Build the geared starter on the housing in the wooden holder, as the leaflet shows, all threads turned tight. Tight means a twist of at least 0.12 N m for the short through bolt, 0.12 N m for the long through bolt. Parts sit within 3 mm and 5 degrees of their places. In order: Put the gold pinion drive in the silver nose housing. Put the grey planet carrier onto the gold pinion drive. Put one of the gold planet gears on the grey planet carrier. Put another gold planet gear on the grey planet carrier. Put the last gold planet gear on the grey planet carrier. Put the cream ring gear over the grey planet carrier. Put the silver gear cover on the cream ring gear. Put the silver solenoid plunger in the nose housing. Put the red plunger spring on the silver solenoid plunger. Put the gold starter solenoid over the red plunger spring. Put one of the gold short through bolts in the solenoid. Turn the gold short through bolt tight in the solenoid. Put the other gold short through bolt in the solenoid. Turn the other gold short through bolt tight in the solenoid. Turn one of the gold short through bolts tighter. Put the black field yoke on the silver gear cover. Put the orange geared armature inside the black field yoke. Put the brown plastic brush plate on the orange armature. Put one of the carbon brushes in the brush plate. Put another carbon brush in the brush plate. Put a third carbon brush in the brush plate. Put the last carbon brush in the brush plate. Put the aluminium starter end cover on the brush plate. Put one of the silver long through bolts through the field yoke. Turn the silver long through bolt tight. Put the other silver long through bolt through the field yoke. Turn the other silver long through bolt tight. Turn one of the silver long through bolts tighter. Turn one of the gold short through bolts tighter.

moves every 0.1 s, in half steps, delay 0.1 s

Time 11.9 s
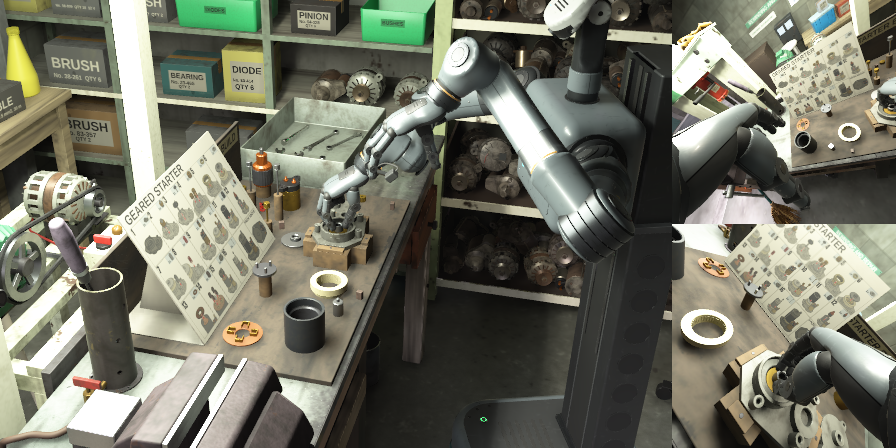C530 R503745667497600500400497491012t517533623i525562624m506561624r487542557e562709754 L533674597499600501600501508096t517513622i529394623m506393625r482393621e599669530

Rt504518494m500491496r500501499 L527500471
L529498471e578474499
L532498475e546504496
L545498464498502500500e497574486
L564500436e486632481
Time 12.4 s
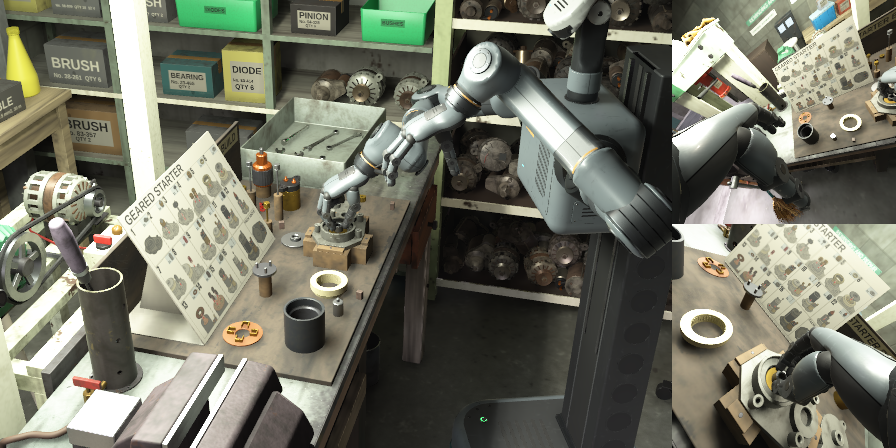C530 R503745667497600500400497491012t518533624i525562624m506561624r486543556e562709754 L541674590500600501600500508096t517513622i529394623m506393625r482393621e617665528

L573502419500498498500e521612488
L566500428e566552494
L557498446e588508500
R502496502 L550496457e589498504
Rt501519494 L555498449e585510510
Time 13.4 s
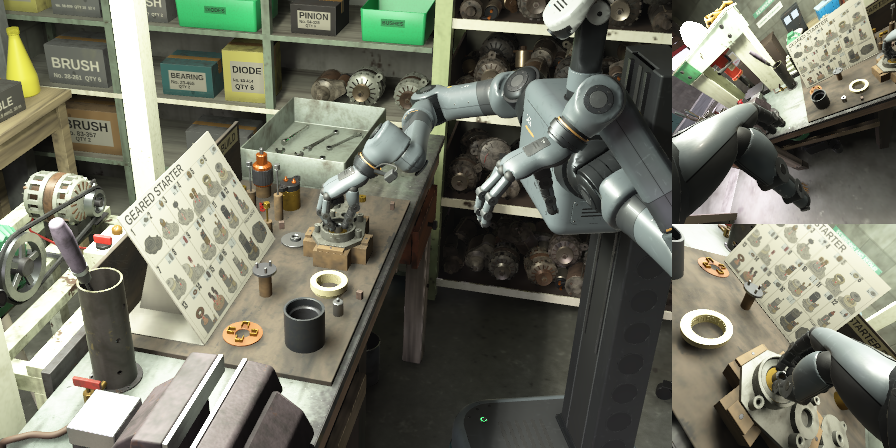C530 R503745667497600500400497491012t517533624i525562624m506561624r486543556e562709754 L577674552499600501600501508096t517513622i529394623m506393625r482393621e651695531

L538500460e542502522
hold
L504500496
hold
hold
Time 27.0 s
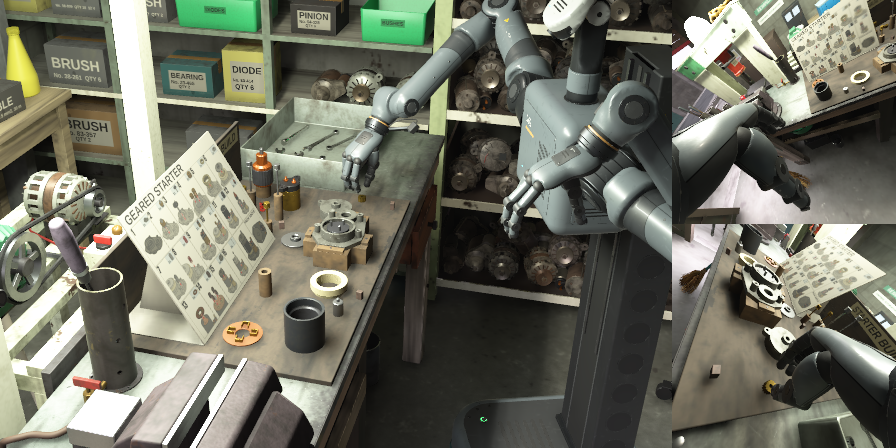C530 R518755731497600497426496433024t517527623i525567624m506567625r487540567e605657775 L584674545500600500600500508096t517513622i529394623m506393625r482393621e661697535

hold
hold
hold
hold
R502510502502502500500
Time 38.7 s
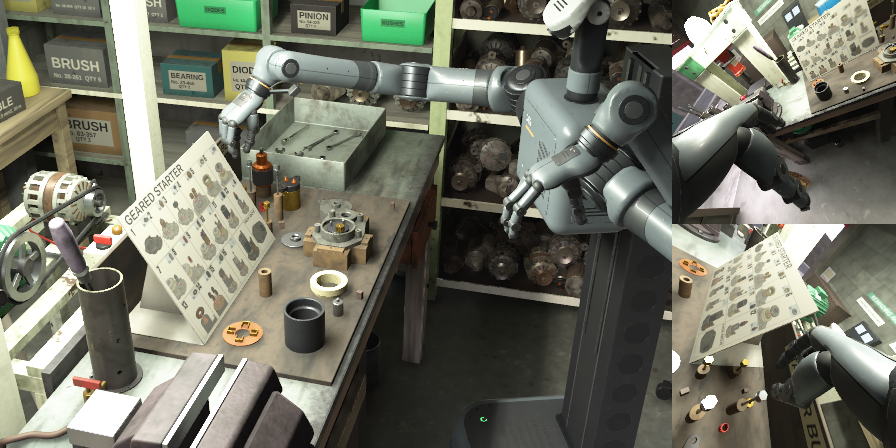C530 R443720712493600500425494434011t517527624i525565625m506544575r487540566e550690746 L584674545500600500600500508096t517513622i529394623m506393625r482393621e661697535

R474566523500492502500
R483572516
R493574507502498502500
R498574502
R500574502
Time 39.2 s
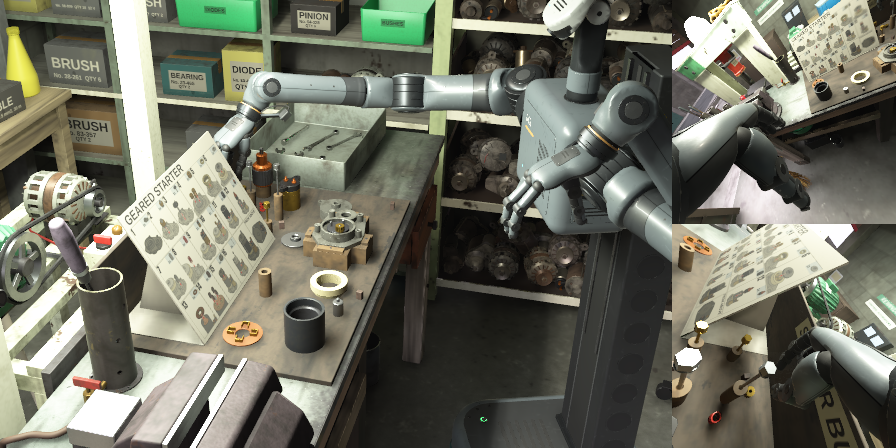C530 R438739716492600500429494430011t517527624i525565625m506544575r487540566e546694737 L584674545500600500600500508096t517513622i529394623m506393625r482393621e661697535

R500568502
R500556500
R500532500
hold
hold
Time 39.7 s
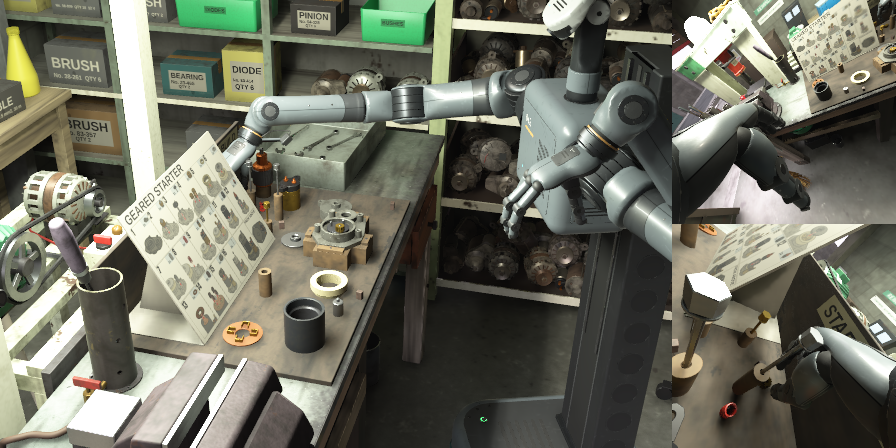C530 R438753716491600500429494430011t517527624i525565625m506544575r487540566e546700734 L584674545500600500600500508096t517513622i529394623m506393625r482393621e661697535

hold
hold
hold
R500514498
R500526498500498500500
R502530498
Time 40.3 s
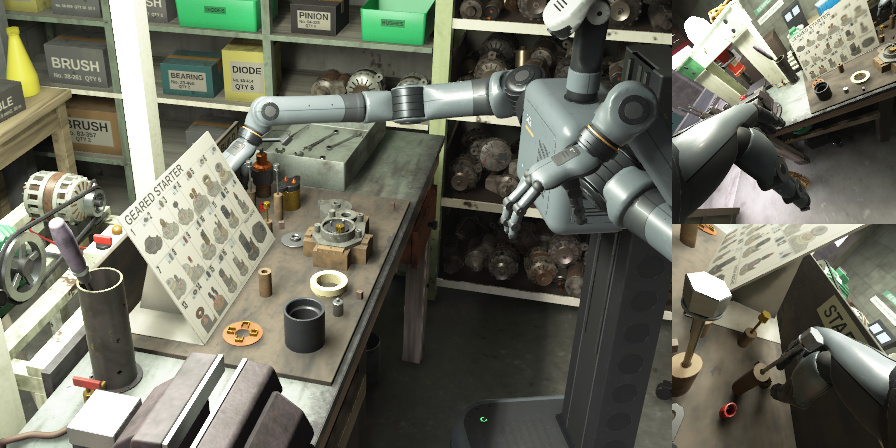C530 R438753716491600500429494430011t517527624i525565625m506544575r487540566e546700734 L584674545500600500600500508096t517513622i529394623m506393625r482393621e661697535

R500526498
R500526498
R500520500
R500512500
hold
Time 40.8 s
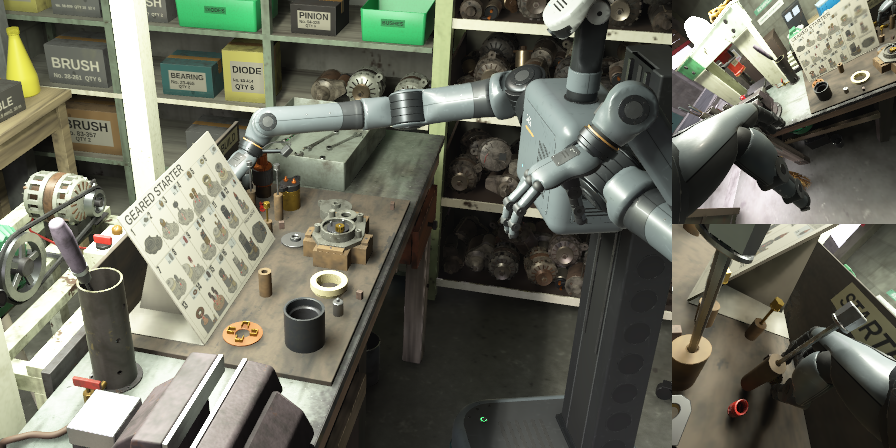C530 R438760715491600500429494430011t517527624i525565625m506544575r487540566e545702730 L584674545500600500600500508096t517513622i529394623m506393625r482393621e661697535

hold
R500502500
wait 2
Rt500507500i500496501
hold
Ri500495500
Rt500502499
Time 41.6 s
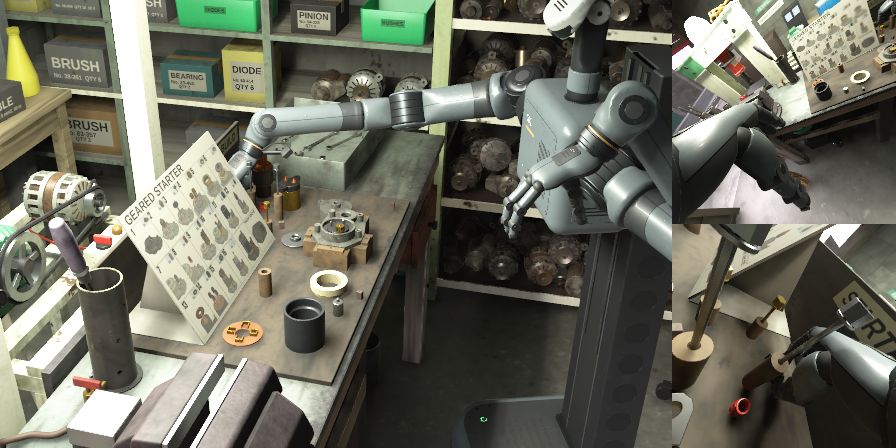C530 R438761716491600500429494430007t517530624i525563626m506544575r487540566e545702730 L584674545500600500600500508096t517513622i529394623m506393625r482393621e661697535

R500502500t501506498i500493498m500500499r500500499
Rt501510497i499490496m500500497r500500497
Rt502512497i499489496
Rm500500497r500500497
R500486500m500500497r500500497
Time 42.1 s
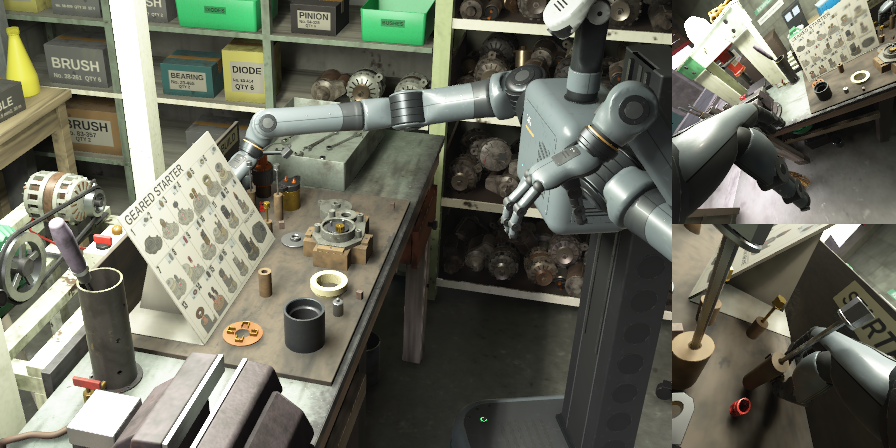C530 R438761716491600500429494430005t516531624i525561625m506544573r487540564e545702730 L584674545500600501600500508096t517513622i529394623m506393625r482393621e661697535

R498462500m500500497e502484520
R498426500m500500497r500500497
R500394500
R504376500t503512497m500500497r500501497
R504368498
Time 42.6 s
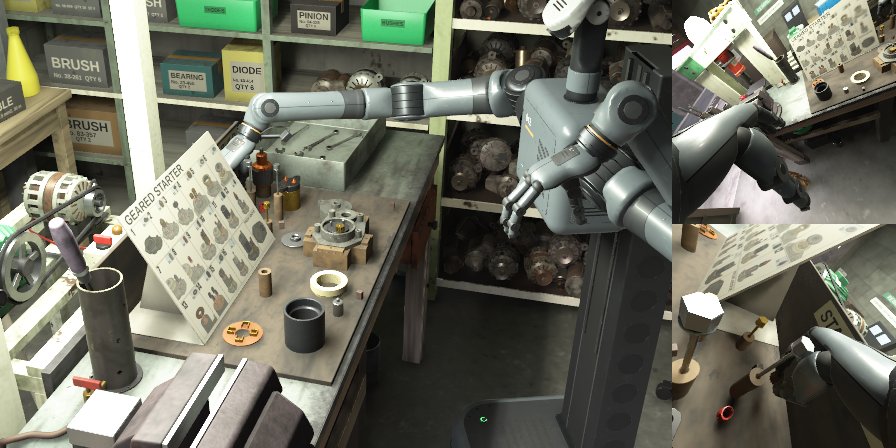C530 R438747715491600500429494430005t515531624i525561625m506544568r487540560e546697736 L584674545500600500600500508096t517513622i529394623m506393625r482393621e661697535

R517374486498498498500
R539384470498496498500t503511497m500500497r500501498e518466544
R566418452500492500500
R588464433500490500500
R599506424500488498500
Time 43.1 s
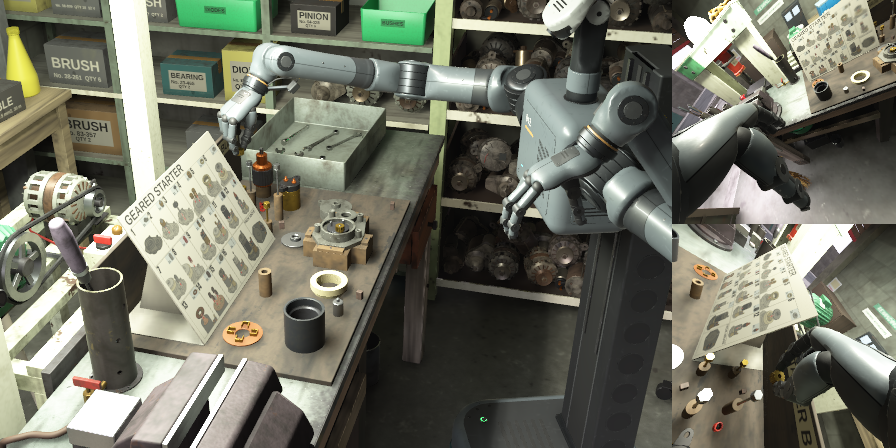C530 R446716709491600500431494428005t515532624i525561625m506544564r487542557e550689746 L584674545500600501600500508096t517513622i529394623m506393625r482393621e661697535

R599532422500488498500
R597546423498488498500
R599550422498488498500
R599548422498488498500e533520527
R599546422500488498500e526516520
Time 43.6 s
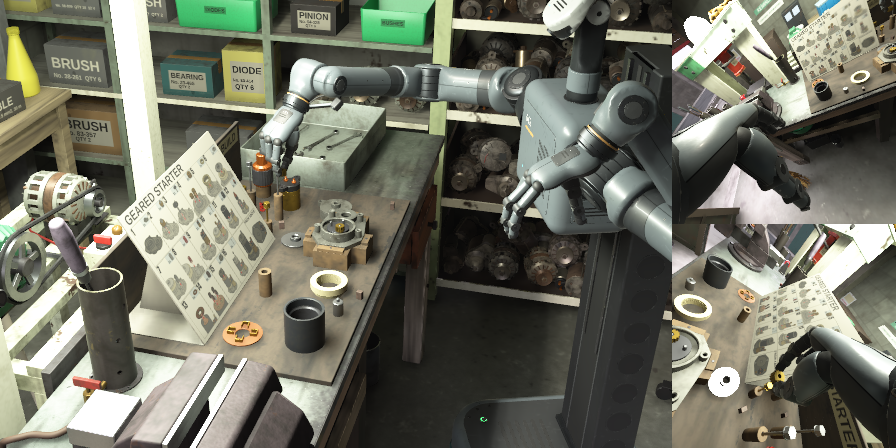C530 R472723689491600499439494421005t515532624i525561625m506544564r487542556e561696759 L584674545500600501600500508096t517513622i529394623m506393625r482393621e661697535

R593546425500490498500e519520512
R588546429500490498500t504511497m500501500r500501500
R569546445498492500500
R537544470
R513534491500498498500
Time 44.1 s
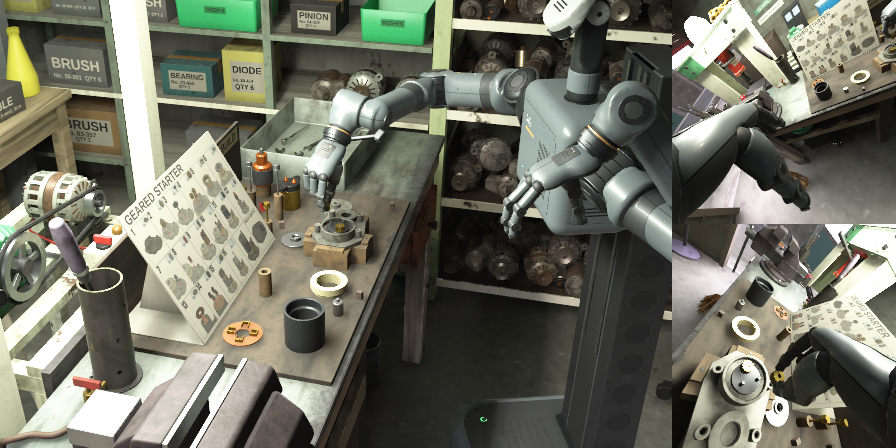C530 R496735670492600498446494416005t516532624i525561625m506544564r486543556e566701762 L584674545500600501600500508096t517513622i529394623m506393625r482393621e661697535

R502516498
R500504500
hold
hold
hold
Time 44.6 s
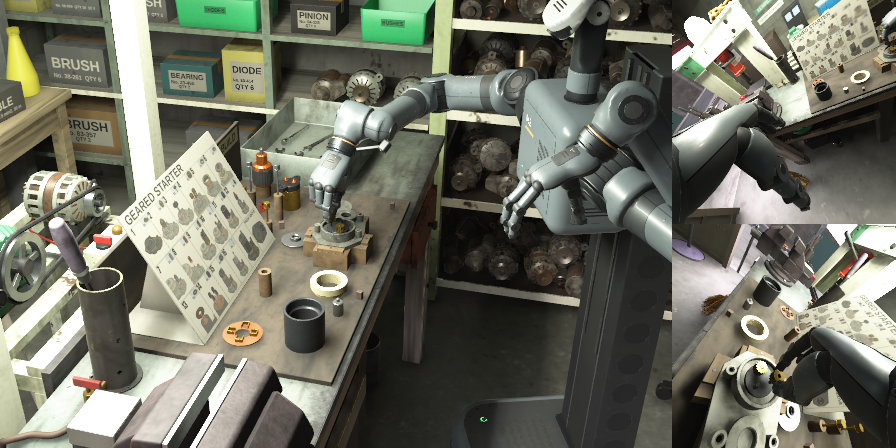C530 R498740669492600498447494415005t516532624i525561625m506545564r486543556e567703762 L584674545500600500600500508096t517513622i529394623m506393625r482393621e661697535

hold
R498504502500500498500
R498508502
R498512502500500498500
R500512500
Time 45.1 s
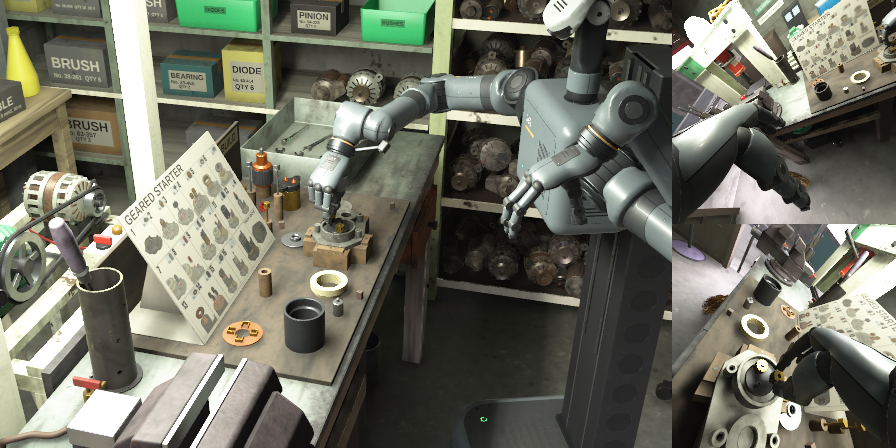C530 R497741669493600498447495415005t516532624i525561625m506545564r486543556e567704762 L584674545500600500600500508096t517513622i529394623m506393625r482393621e661697535

R500512498
R500512498
R500508500
hold
hold
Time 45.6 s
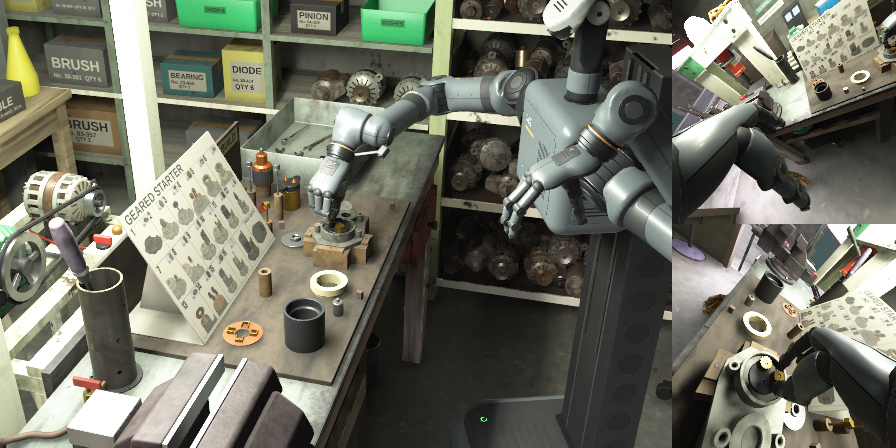C530 R497744669494600498447495415005t516532624i525561625m506545564r486543556e567705761 L584674545500600500600500508096t517513622i529394623m506393625r482393621e661697535

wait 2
Rt502506499i499495499
Rt500499500i500499500
Ri500501500
Rt500498500i500501500
Rt500498500i500502500
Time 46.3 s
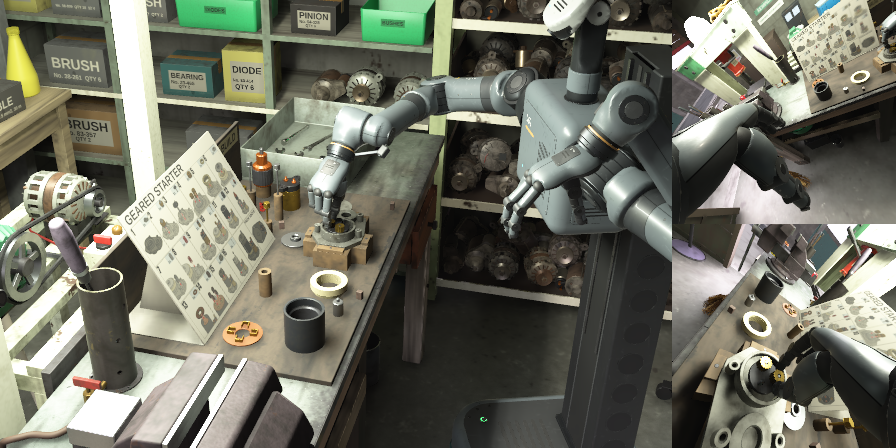C530 R497743669494600498447495415007t516530624i525562625m506545564r486543556e567705761 L584674545500600500600500508096t517513622i529394623m506393625r482393621e661697535

Rt500497500i500502500
hold
Rm500500501
Rt501499500m500499505r500499505
Rt501500500m500500506r500497506
R500490500m500500506r500498507
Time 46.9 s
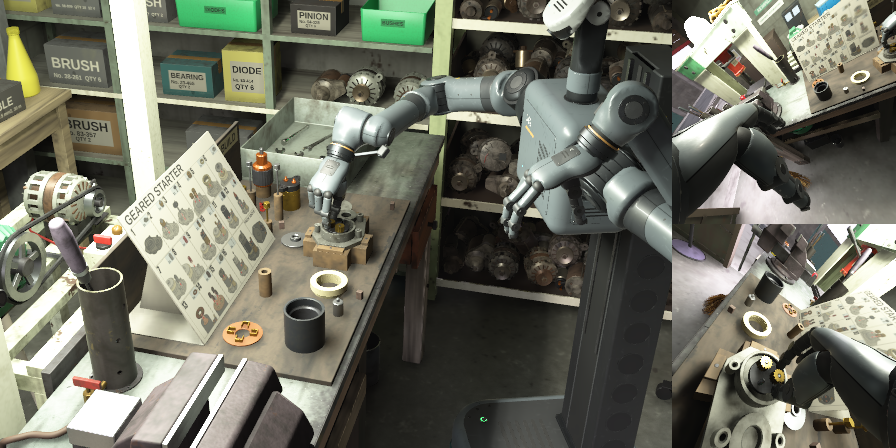C530 R497744669494600498447495415011t516527624i525565625m506544567r487542559e567705761 L584674545500600500600500508096t517513622i529394623m506393625r482393621e661697535

R500476500m500500506r500499505
R500472500r500500504
R500484500m500500503
Rm500500502
Rr500500501
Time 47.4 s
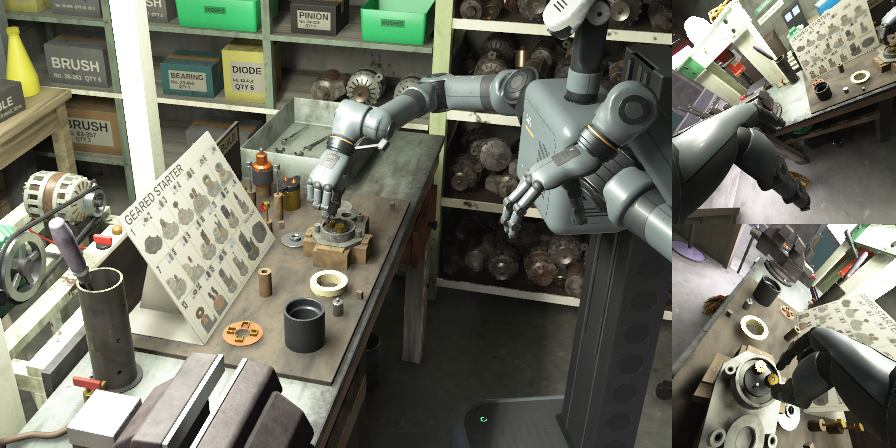C530 R497739669494600498447495415011t517527624i525565625m506544574r487540566e567703762 L584674545500600500600500508096t517513622i529394623m506393625r482393621e661697535

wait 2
Rt504502500i500504500m500500501
Rt528514497i502525500m500500515r500499507
Rt547533485i505554490m500529545r500509533
Rt546549469i507564477m500581543r497550552
Rt521557458i505548476m500601514r492593530
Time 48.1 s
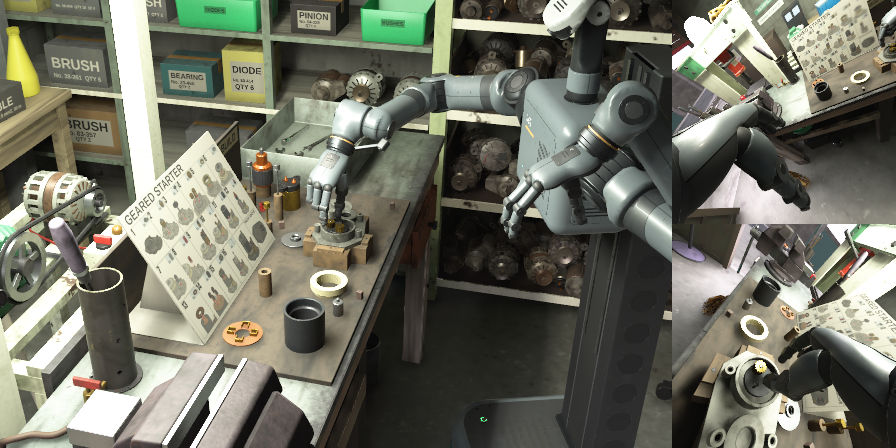C530 R497739669494600498447495415013t544539621i528590625m506545594r487539577e567703762 L584674545500600500600500508096t517513622i529394623m506393625r482393621e661697535

Rt497546464i503523484m500577486r491594497
Rt486528479i501509492
Rt489511493i500502498m500507494r498516489
Rt494499504i499494505m500482511r501495504
Rt493489512i498487511m500426514r505448521
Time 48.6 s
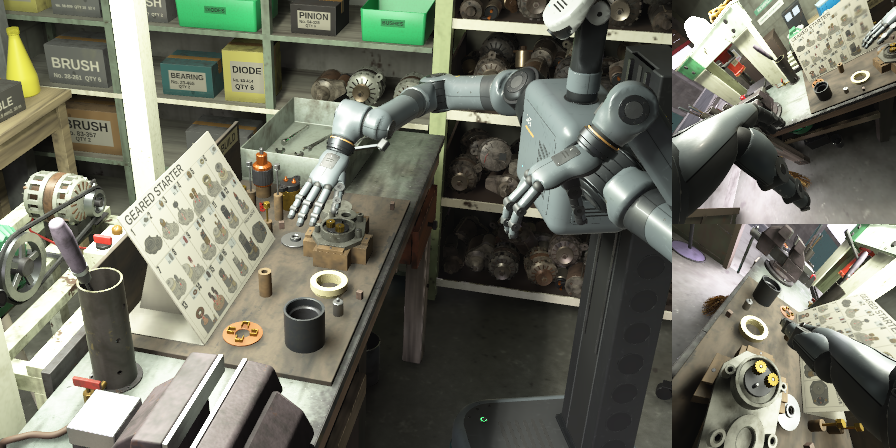C530 R497739669494600498447495415026t561601576i533639601m506647607r478641600e567703762 L584674545500600500600500508096t517513622i529394623m506393625r482393621e661697535

Rt486482516i497476517m500398478r508406496
Rt479480516i498480513m500419444r507410457
Rt484487508i499488507r503448442
Rt490495501i499493503
Rt496496501m500501492
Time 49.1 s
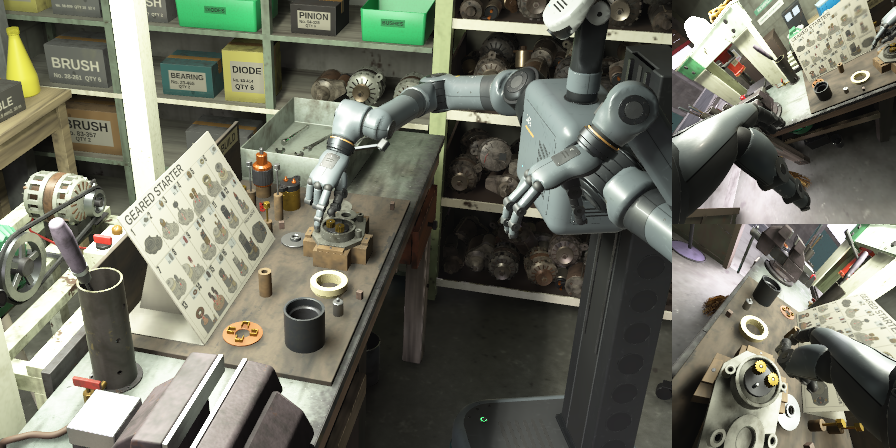C530 R497739669494600498447495415000t540581595i530614619m506540573r487537575e567703762 L584674545500600500600500508096t517513622i529394623m506393625r482393621e661697535

Rt498497501r500501494
Rt498498502i500499501
hold
Rt498500501r500500499
hold
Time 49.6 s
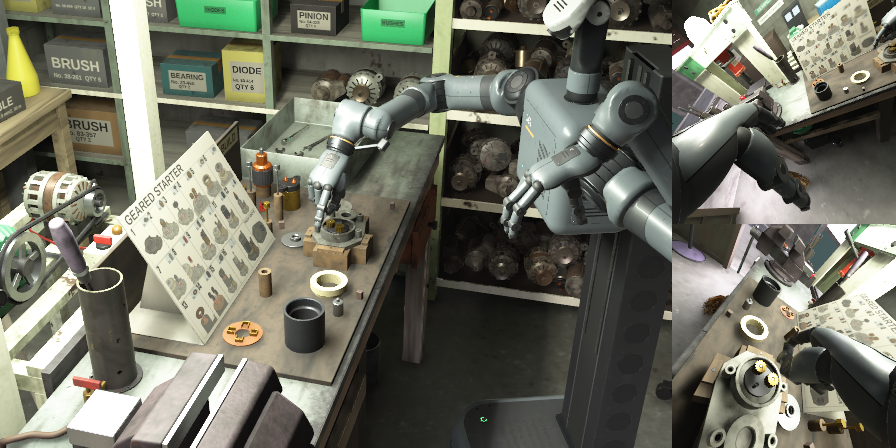C530 R497739669494600498447495415000t534577596i530610621m506541565r487538559e567703762 L584674545500600500600500508096t517513622i529394623m506393625r482393621e661697535

Rt498500500
Rt498500500
hold
Rt498500500
Rt498500500
hold
Rt498500500
hold
Rt498500500
R500486502
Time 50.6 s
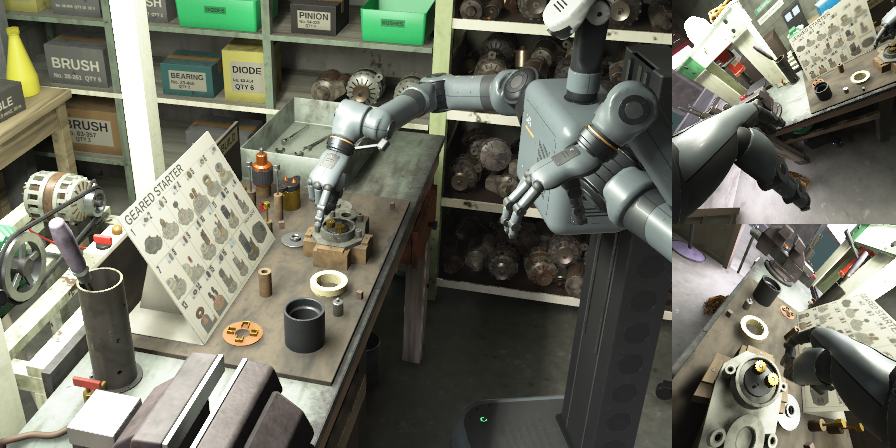C530 R497739669494600498447495415000t530577596i530610621m506541565r487538559e567703762 L584674545500600500600500508096t517513622i529394623m506393625r482393621e661697535

R498462504t498501500
R488442523500504500500
R475430553498510500500
R463442582496514502500
R453468603496518502500
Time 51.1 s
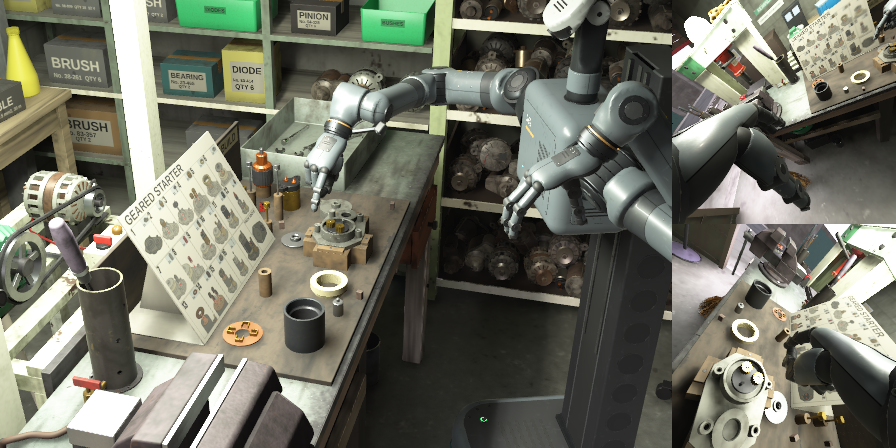C530 R495729674494600497444494417000t527578596i530610621m506541565r487538559e567698764 L584674545500600501600500508096t517513622i529394623m506393625r482393621e661697535

R446490614496520500500
R445498616496520502500e537478527
R447500615496520502500e530478521
R447500615496522502500
R446500614496522504500
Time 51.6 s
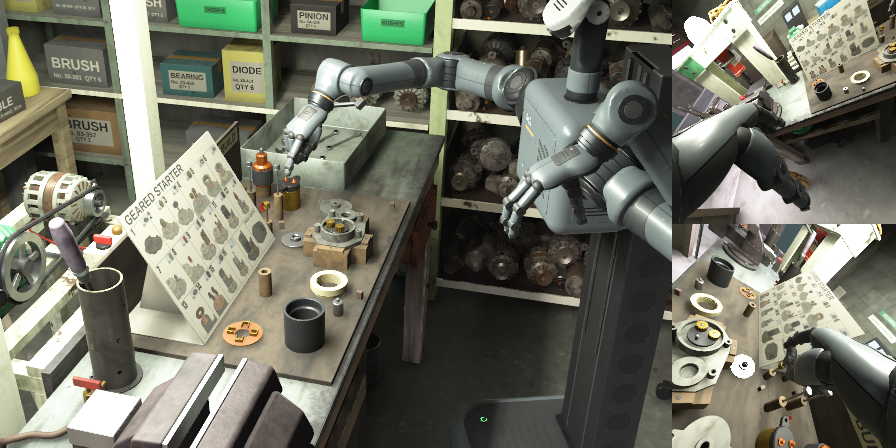C530 R481725704491599495430490429000t527578596i530610621m506541565r487538559e576692771 L584674545500600501600500508096t517513622i529394623m506393625r482393621e661697535

R447500615498520504500
R447500615498520502500
R447502615496522502500
R446512610496520504500
R444528606498520504500
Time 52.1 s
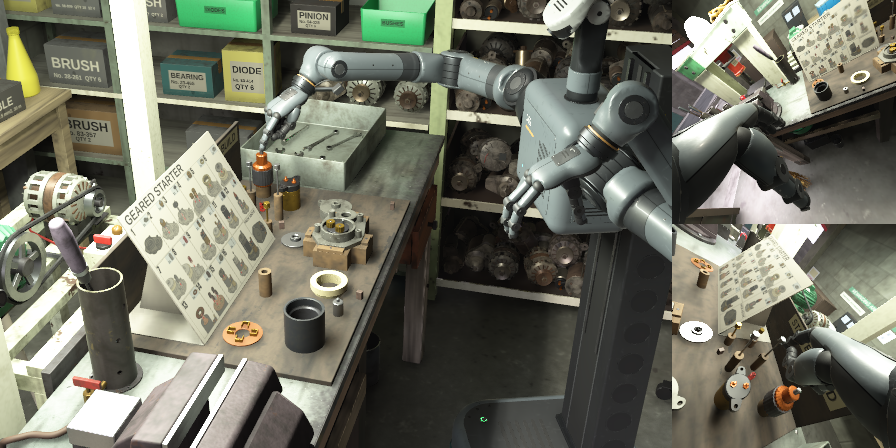C530 R466725735487599493418486444000t527578596i530610621m506541565r487538559e577692772 L584674545500600501600500508096t517513622i529394623m506393625r482393621e661697535

R446554587498518504500
R451584561500512504500
R463590532500508502500e471532473
R477576508e482522480
R490548497e493514489
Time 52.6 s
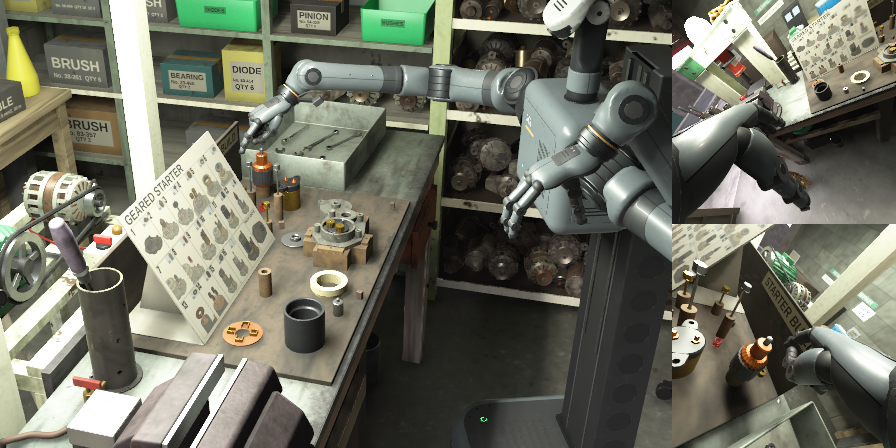C530 R453741755484598493412483456000t527578596i530610621m506541565r487538559e570699765 L584674546500600500600500508096t517513622i529394623m506393625r482393621e661697535

Re497510494
R500502500
hold
hold
hold
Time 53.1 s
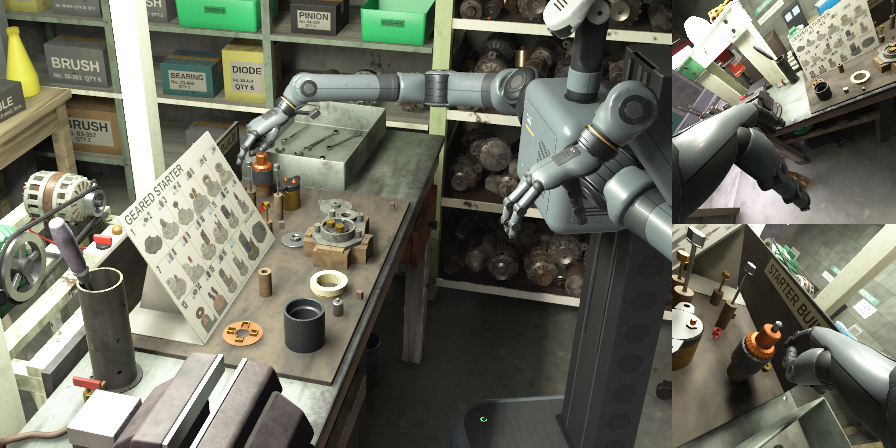C530 R452747755484598493412482456000t527578596i530610621m506541565r487538559e568701764 L584674545500600500600500508096t517513622i529394623m506393625r482393621e661697535

hold
R496516496
R493534495
R491546493
R491546495
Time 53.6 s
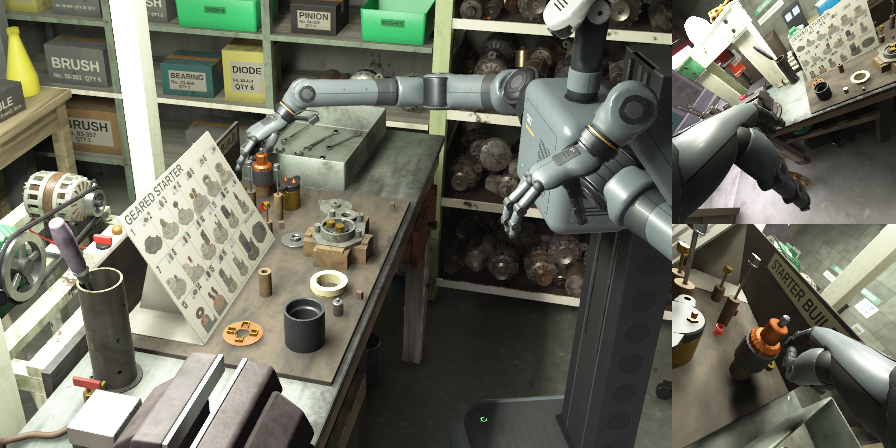C530 R451753754484598493412483456000t527578596i530610621m506541565r487538559e567704762 L584674545500600500600500508096t517513622i529394623m506393625r482393621e661697535

R491544495
R493540495502500500500
R494532497
R494526497
R498520498502502498500
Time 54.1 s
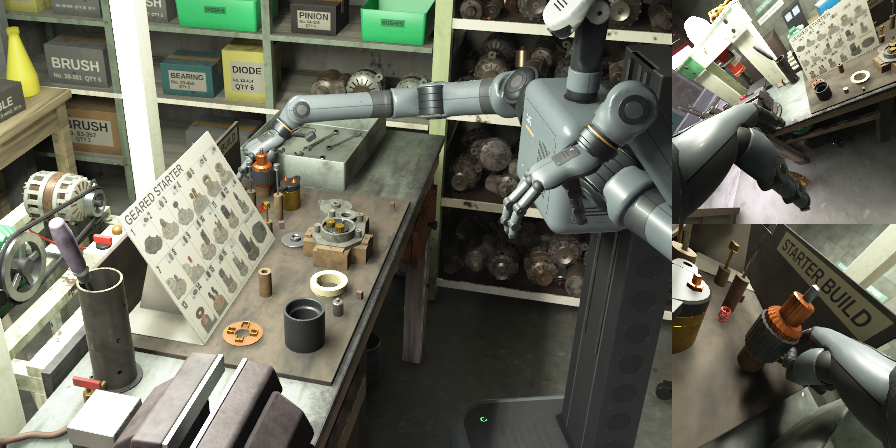C530 R449763753484599494412483456000t527578596i530610621m506541565r487538559e564707757 L584674545500600500600500508096t517513622i529394623m506393625r482393621e661697535

R502514500504502496500
R506504503507504491500
R508494503509504487500
R511490505511506485500
R511488505511506485500
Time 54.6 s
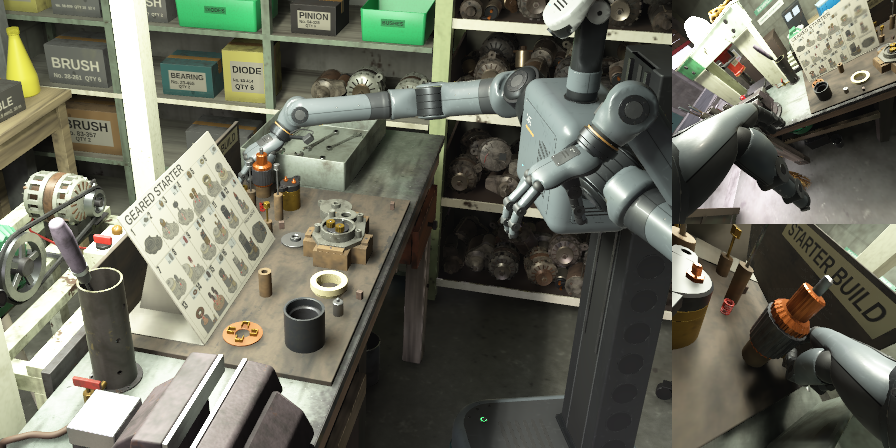C530 R451763754493600501409494459000t527578596i530610621m506541565r487538559e563706757 L584674545500600500600500508096t517513622i529394623m506393625r482393621e661697535

R511490505510504483500
R510490503510504483500
R508488503508506483500
R508490503509504485500
R506494501505502491500
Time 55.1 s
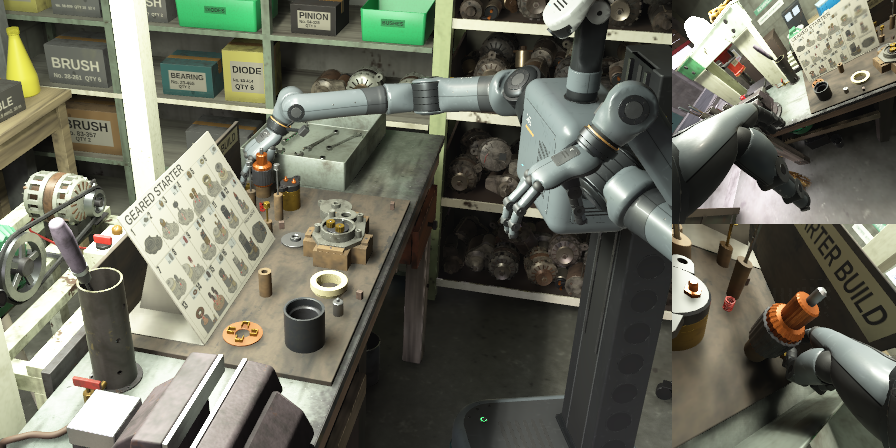C530 R453761755507599509408510463000t527578596i530610621m506541565r487538559e560703756 L584674545500600500600500508096t517513622i529394623m506393625r482393621e661697535

R502498500
hold
hold
hold
R504496502503502494500
R506492503509504485500
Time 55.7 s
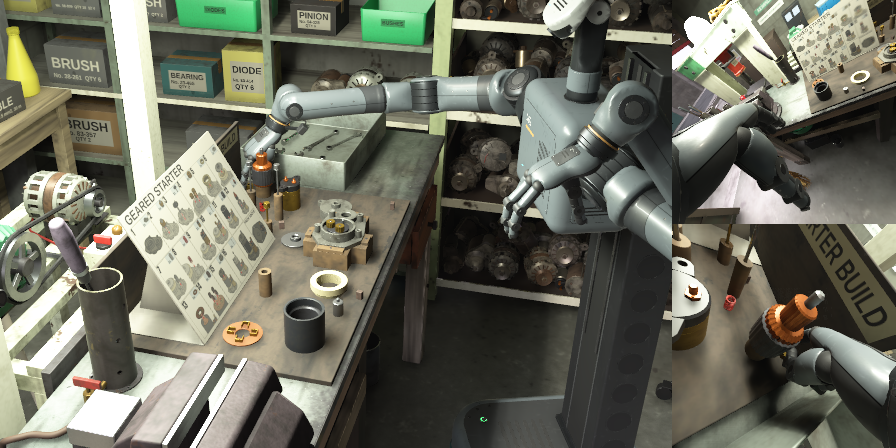C530 R454760755509599511408512463000t527578596i530610621m506541565r487538559e559702755 L584674545500600500600500508096t517513622i529394623m506393625r482393621e661697535

R509488505510506483500
R508488503510504483500
R509488505510504481500
R506490503508504481500
R502490502507504485500
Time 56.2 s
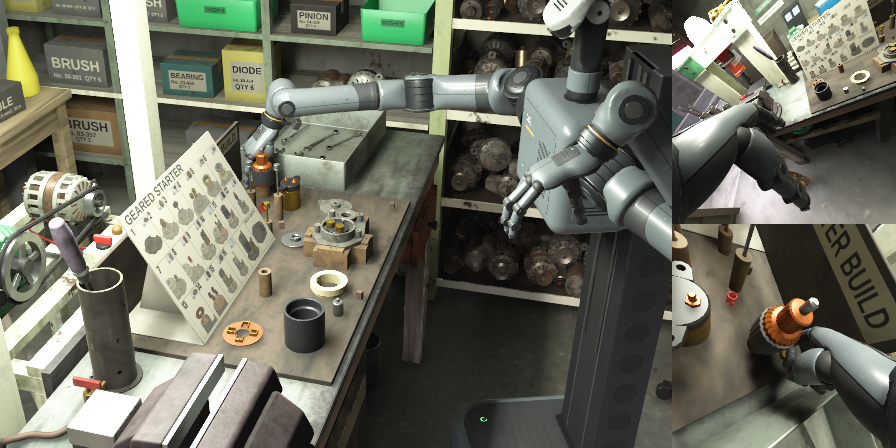C530 R457758757524595518410529469000t527578596i530610621m506541565r487538559e554698750 L584674545500600500600500508096t517513622i529394623m506393625r482393621e661697535

R502492498507502489500
R500494500503502494500
hold
hold
hold
